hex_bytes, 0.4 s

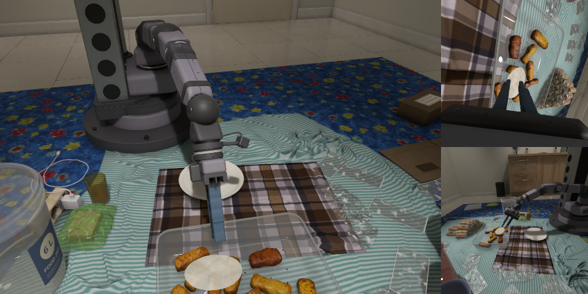R -6 532 459, 12 83 -54, 18 -56 -81, 23. Camera 623, 0 55 83, 100 0 0

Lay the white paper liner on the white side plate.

8007DE833800800800D1F
